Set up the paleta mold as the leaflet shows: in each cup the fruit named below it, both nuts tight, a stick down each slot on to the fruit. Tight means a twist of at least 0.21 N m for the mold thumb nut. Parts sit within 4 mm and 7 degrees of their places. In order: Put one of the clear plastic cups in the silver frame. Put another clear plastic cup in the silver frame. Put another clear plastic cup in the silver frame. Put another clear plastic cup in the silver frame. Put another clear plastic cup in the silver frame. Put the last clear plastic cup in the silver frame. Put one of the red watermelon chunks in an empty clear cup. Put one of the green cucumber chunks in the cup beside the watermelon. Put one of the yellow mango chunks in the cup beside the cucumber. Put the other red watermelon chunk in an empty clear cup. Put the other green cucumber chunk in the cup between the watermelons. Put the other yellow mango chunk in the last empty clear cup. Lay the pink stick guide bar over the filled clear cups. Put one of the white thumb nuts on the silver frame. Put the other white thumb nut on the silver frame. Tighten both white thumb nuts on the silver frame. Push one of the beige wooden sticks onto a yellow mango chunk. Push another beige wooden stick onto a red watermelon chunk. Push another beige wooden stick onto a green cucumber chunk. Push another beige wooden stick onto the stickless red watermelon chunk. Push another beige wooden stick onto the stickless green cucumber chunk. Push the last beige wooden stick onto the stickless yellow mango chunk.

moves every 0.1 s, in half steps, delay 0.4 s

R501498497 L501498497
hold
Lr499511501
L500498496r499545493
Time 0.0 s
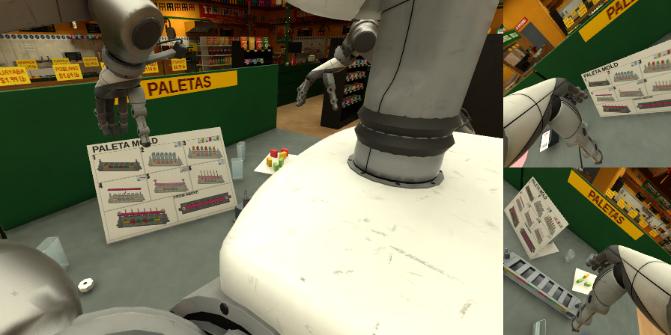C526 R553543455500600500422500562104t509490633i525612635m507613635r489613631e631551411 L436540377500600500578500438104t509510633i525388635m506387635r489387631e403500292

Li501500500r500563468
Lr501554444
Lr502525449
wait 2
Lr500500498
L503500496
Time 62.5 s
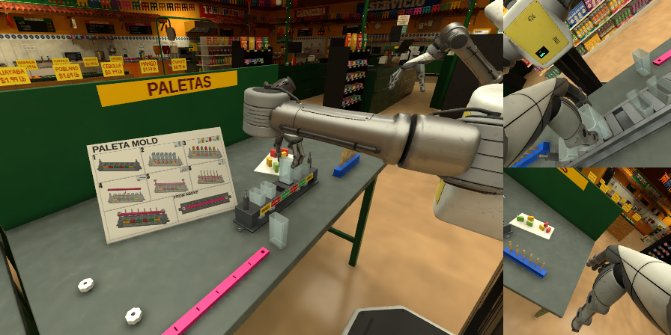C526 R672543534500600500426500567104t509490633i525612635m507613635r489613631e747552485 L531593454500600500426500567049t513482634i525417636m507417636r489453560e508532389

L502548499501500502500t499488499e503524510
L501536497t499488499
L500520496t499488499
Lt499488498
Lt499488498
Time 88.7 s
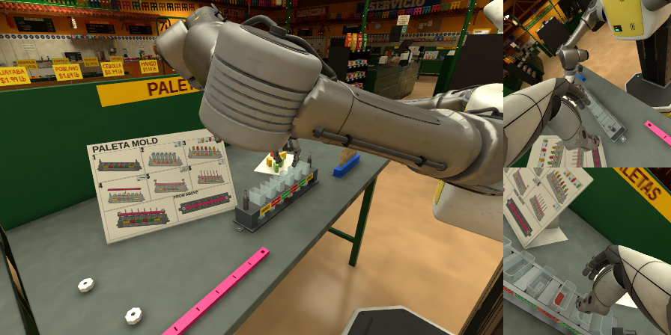C526 R532597464500600499423501563048t513518634i525582635m507582636r489543571e619559506 L487550404500600500418500443064t512490634i526409635m507409635r489456571e502508315

R508510608501484502500
R508518604501486502500e546496515
R508530595500488500500e534498510
R506544573500490500500
R504552547501494502500
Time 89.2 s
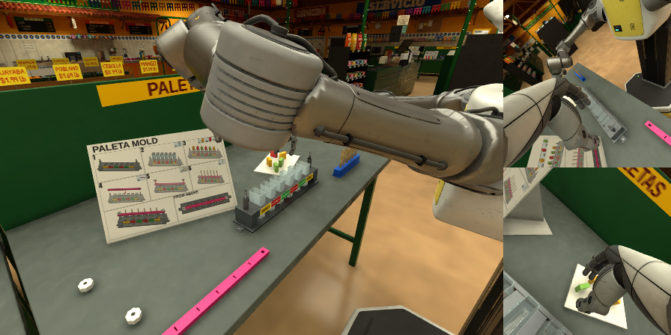C526 R533599493500600499414501551048t513518634i525582635m507582636r489543571e638556516 L487550404500600500418500443064t512490634i526409635m507409635r489456571e502508315

R503546523
R504534507
R503516501
hold
R502498499
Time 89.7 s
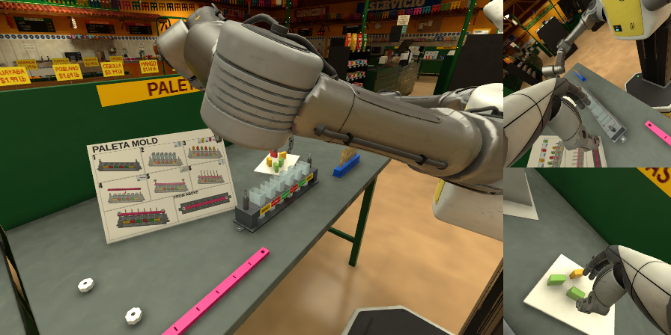C526 R534608516501600499409501542048t513518634i525582635m507582636r489543571e646557518 L487550404500600500418500443064t512490634i526409635m507409635r489456571e502508315

hold
Rt500502500i500498500m500498500
R504500498t501505500i500495500m500494500
R504504498t501505500i500495500
R502506499t501505500i500495500m500494500
R502506499t501504500i500495500m500494500
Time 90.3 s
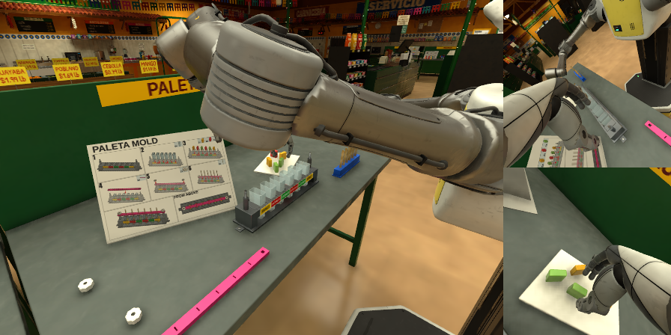C526 R534613517500600500409500542048t513519634i525582635m507582636r489543571e647560517 L487550404500600500418500443064t512490634i526409635m507409635r489456571e502508315

R502504499t501504500i500495500m500494500
R502504499t501504500i500495500m500494500
R502510499t501504500i500495500m500494500
R504516498t501504500i500495500m500494500
R504516498t501504500i500495500m500494500
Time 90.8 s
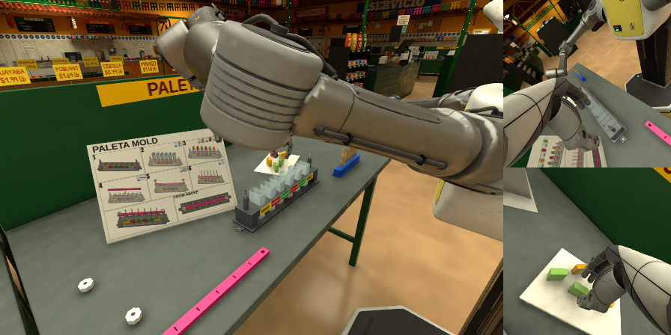C526 R534615517500600500409500542033t514525634i525575635m507573636r489543571e647561517 L487550404500600500418500443064t512490634i526409635m507409635r489456571e502508315

R502512499t501504500i500495500m500494499
Rt501504500i500495500m500494499
R503500501t501504500i500494500m500494500
Rt500499500i500494500m500500499
Rt500501500i500498500m500499500
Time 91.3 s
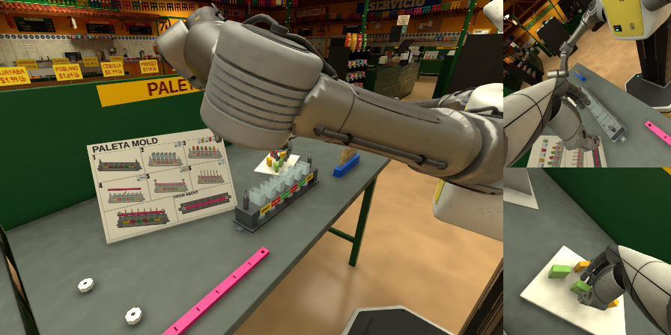C526 R534618516500600500409500542018t515531634i525567636m507564636r489543571e647563517 L487550404500600500418500443064t512490634i526409635m507409635r489456571e502508315

Rt501507499i500498499m500497499r500500499
R502496499t501510498m500496499r500500497
R502484499i499498499m500495498
R503468496501498502500t501508498i499496499r500500497
R504448487501492502500t501507498r500500497
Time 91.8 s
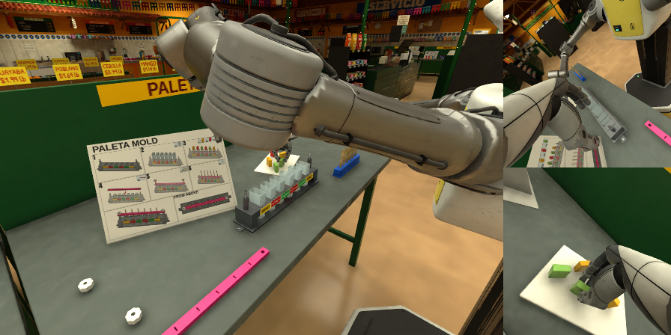C526 R534619517500600500409500542014t515531635i526561636m507561636r489543571e647564516 L487550404500600500418500443064t512490634i526409635m507409635r489456571e502508315

R505436475500482500500r500500497e503456510
R509434455500468500500
R510440436500456500500i499497499r500501498
R511450425499448498500
R513462419499444498500
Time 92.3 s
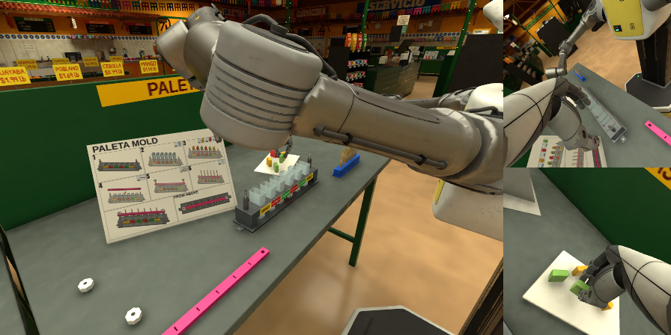C526 R534611515499600500407499538012t516533634i526562636m507561636r489543567e647561517 L487550404500600500418500443064t512490634i526409635m507409635r489456571e502508315

R513468419497444499500
R513468419497444499500
R513468419497444499500
R513468419498444501500
R513474419498444501500
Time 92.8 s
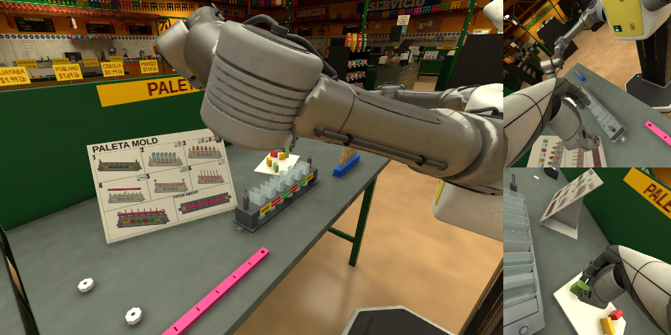C526 R537598496500600501400500494012t516533634i525562636m507560636r489544564e649549519 L487550404500600500418500443064t512490634i526409635m507409635r489456571e502508315

R512478422499446498500
R510492432499452498500
R508506445497462499500e465506489
R507516465497476499500e478508493
R505520484500488500500 Le499498507
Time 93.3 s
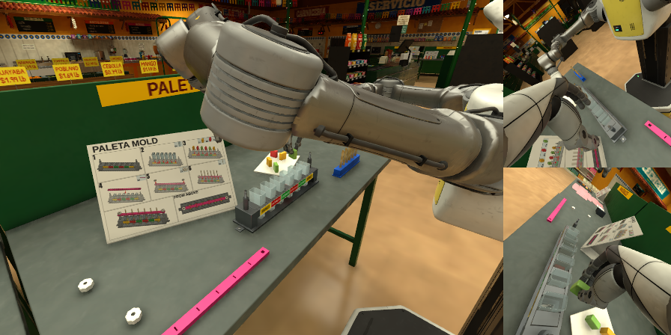C526 R540590474499600501417499444012t516533634i525562636m507560636r489544564e644543519 L487550404500600500418500443064t512490634i526409635m507409635r489456571e502508315

R504514494
hold
hold
hold
R501500497500494500500
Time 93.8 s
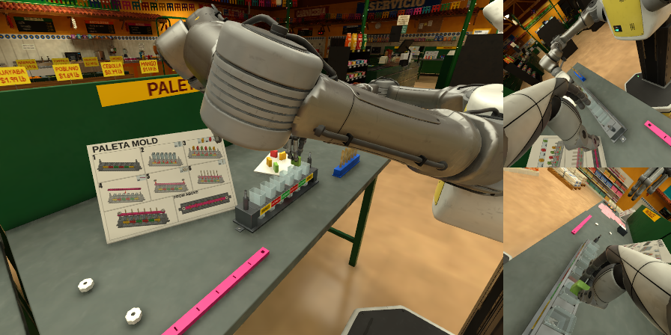C526 R541593464499600500433500425012t516533634i525562636m507560636r489544564e638544517 L487550404500600500418500443064t512490634i526409635m507409635r489456571e502508315

R501504493500490500500
R502506495
R502506499500498500500
R503508501
R504510500
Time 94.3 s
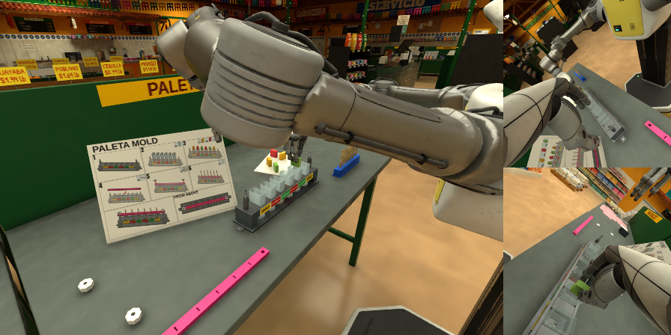C526 R541594464500600500436500423012t516533634i525562636m507560636r489544564e637544517 L487550404500600500418500443064t512490634i526409635m507409635r489456571e502507315

R504514498498500501500
R502518499
R503518501
R503516501
R503508501
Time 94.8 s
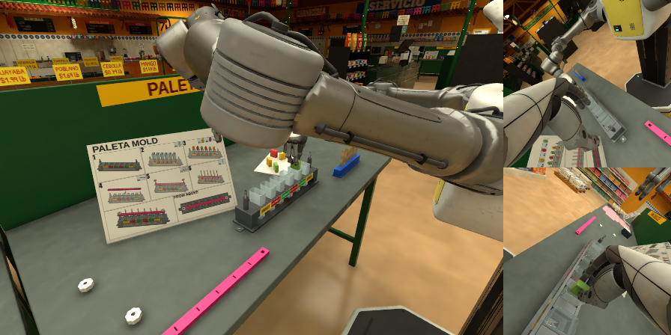C526 R541597463500600500437500422012t516533634i525562636m507560636r489544564e636546516 L487550404500600500418500443064t512490634i526409635m507409635r489456571e502507315

hold
hold
Rt501506499i500498499m499496498r500501499
Rt500502500i500499500m500499500r500501500
R502496499t500499500i500501500m500501500r500499500
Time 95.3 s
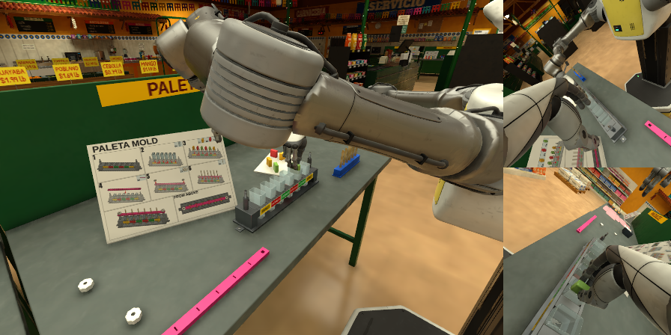C526 R541601463500600499437499422012t516533634i525562636m507560636r489544564e637549516 L487550404500600500418500443064t512490634i526409635m507409635r489456571e502507315

Rr500499501
Rt500499500i500501500m500501500
R504496500i500501500m500501500
Rt500497500i500503500m500503500
R503494501t499495499i500508499m500508499r500500502
R504484503t499492499i500511499m500512499r500499504
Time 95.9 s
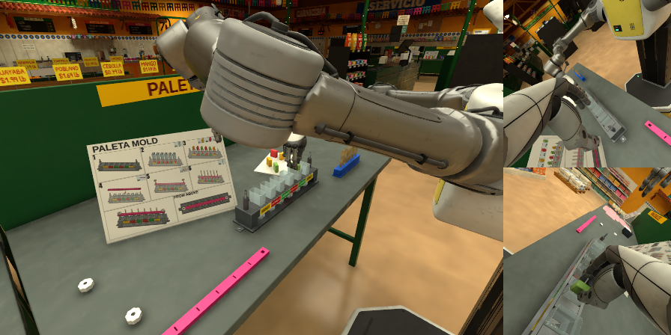C526 R540601463500600499437499422015t515531635i526563636m507562636r489544564e636549516 L487550404500600500418500443064t512490634i526409635m507409635r489456571e502507315

R503472510t499491500i500513500m500514500r500499505
R501472533500502500500t498490500i500512500m500513500r500500504
R501480560499506498500t498489500i500511500m500511500r500500503
R500496583500508500500t498491500i500509500m500509500
R500512597500508500500t499495500i500506500
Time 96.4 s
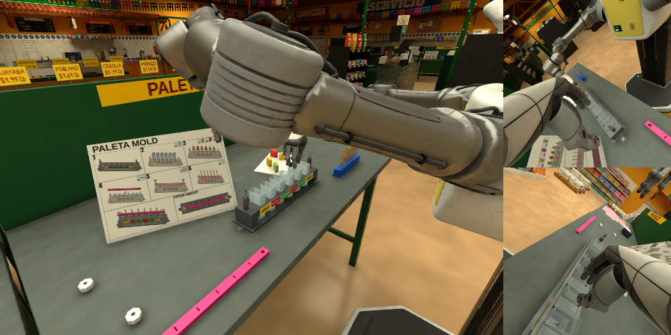C526 R541598464499600499437499422031t514525634i526572635m507572635r489543567e637548516 L487550404500600500418500443064t512490634i526409635m507409635r489456571e502507315

R501522600500508500500t500499500
R500522601500510500500t500501500
R499524599502510499500t500502500
R501524598502508499500e496508497
R501522598503508501500e489506496
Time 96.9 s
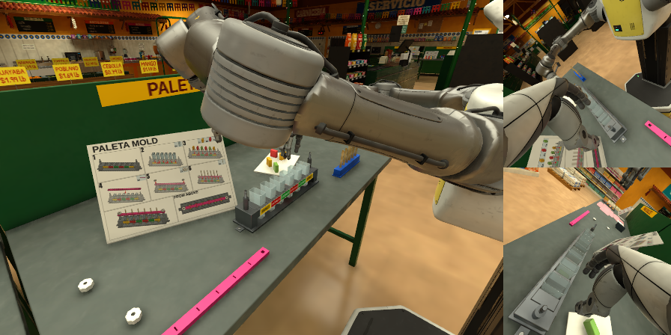C526 R540597484500600499433499426058t512512634i526587635m507587636r489543571e641547518 L487550404500600500418500443064t512490634i526409635m507409635r489456571e502507315

R499522599503508501500e483512493
R498524598502508499500e474512489
R498524593502508499500e466510486
R500524580502508499500
R501526564502506499500
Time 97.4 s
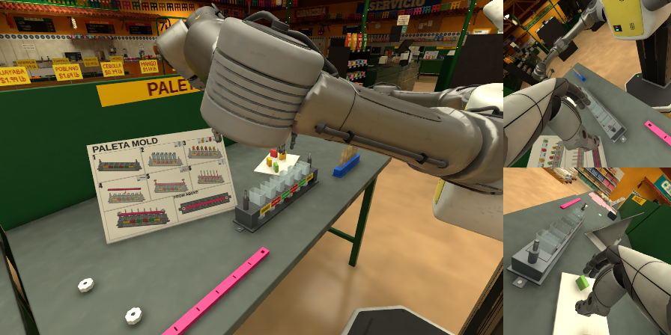C526 R539604512500600499427499432057t513514634i526587635m507587636r489543571e642550518 L487550404500600500418500443064t512490634i526409635m507409635r489456571e502507315

R501524542503504501500
R501520520
R501510506
hold
hold
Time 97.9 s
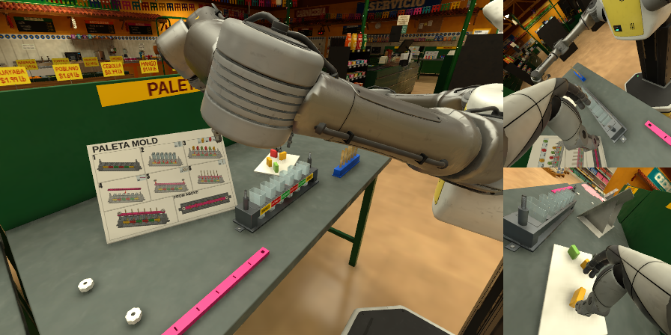C526 R539611534500600498423499437057t513514634i526587635m507587636r489543571e635553515 L487550404500600500418500443064t512490634i526409635m507409635r489456571e502507315

hold
R502506499502502499500t500502500i500498500m500498500
R499512498503504501500t501505500i500495500m500494500
R501516497
R502518499t501505500i500495500m500494500
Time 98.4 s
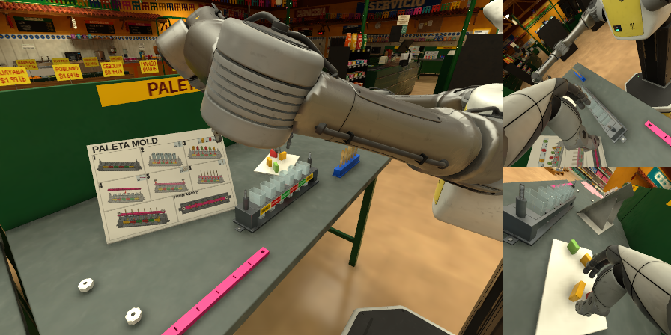C526 R539613536500600499422500437057t513514634i526587635m507587636r489543571e633554514 L487550404500600500418500443064t512490634i526409635m507409635r489456571e502507315

R502516499t501504500i500495500m500494500
R504510498t501504500i500495500m500494500
R504504498t501504500i500495500m500494500
Rt501504500i500495500m500494500
Rt501504500i500495500m500494500
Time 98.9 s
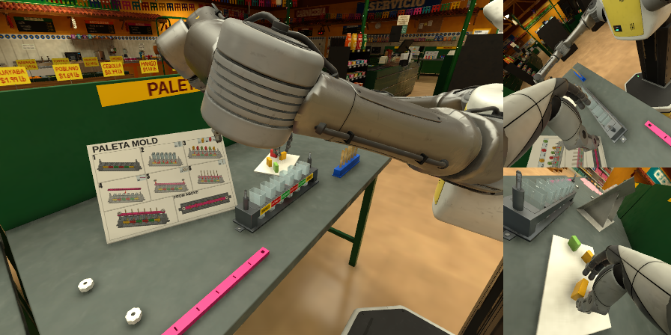C526 R538618536500600500421500438045t513520634i526582635m507580636r489543571e633556514 L487550404500600500418500443064t512490634i526409635m507409635r489456571e502507315

Rt500499500i500495500m500500499
Ri500495500
R504496498t501506499i500499500m499496499
R504482498500502500500t501510498m499494499r500500497
R504466494500504500500t501508499m500496500
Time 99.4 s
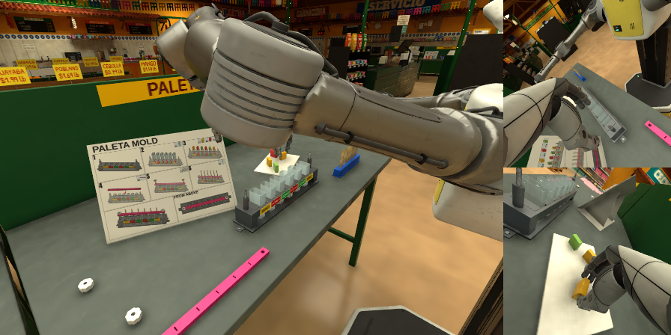C526 R538619536500600500421500438035t514523634i526574635m507573636r489543571e633557513 L487550404500600500418500443064t512490634i526409635m507409635r489456571e502507315

R506450477500514500500r500500497e532472515
R511444456500528500500t500505500i499498499m500496499r500501497
R517448436500542500500
R518456421500552500500t500506499r500501498
R519460414498556501500t501507499r500501498
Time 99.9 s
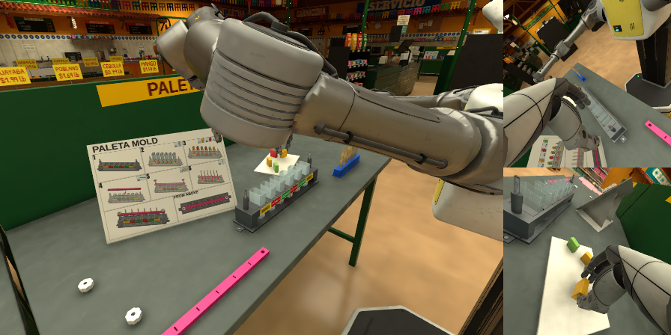C526 R538614535500600500419500441034t514524634i526574636m507573636r489543568e635556514 L487550404500600500418500443064t512490634i526409635m507409635r489456571e502507315

R518464408496558502500t500507499i500498500
R518466408498558501500t500506499m500495498
R517466410498556501500t500506499r500500499
R517466410499556503500
R516464411499558503500
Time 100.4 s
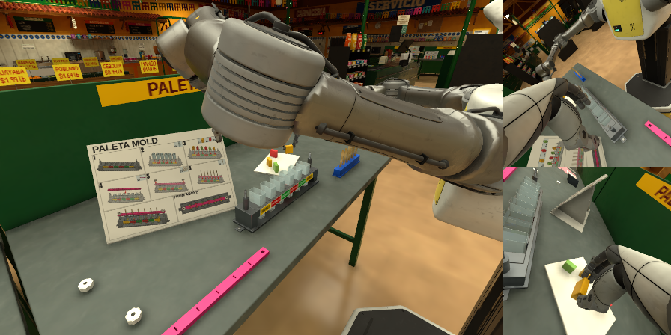C526 R542602515501600501402501482033t514524634i525574635m507573636r489545565e653545521 L488550404500600500418500443064t512490634i526409635m507409635r489456571e502508315

R517466413500558500500
R516472416499556498500
R516488425499550498500
R513502437499542498500
R509516460501526497500
